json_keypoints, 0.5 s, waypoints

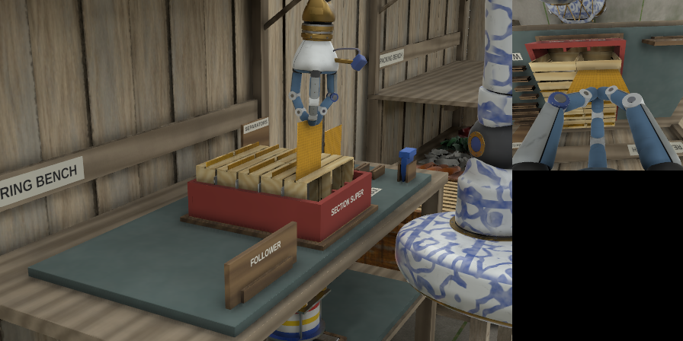R 382 137 1107, 4 4 -100, 53 85 5, 0, tips 0 -8 145, 6 3 146, -8 4 146. Base. Camera -204 1318 1373, 50 -82 -27, -86 -51 -1
{"arm": {"points": [377.1, 132.3, 1226.4, 376.7, 128.1, 1106.0, 387.4, 145.0, 1107.1], "thumb": [0.0, -8.0, 145.5], "index": [6.3, 2.8, 146.0], "middle": [-7.9, 4.3, 146.4]}, "base": [0.0, 0.0, 0.000]}

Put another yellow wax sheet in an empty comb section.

{"arm": {"points": [377.0, 147.2, 1195.6, 377.1, 135.7, 1075.7, 387.7, 152.8, 1075.8], "thumb": [0.0, -1.4, 141.8], "index": [-3.7, -0.3, 140.9], "middle": [3.9, -2.1, 139.4]}, "base": [-0.2, -0.1, 0.000]}
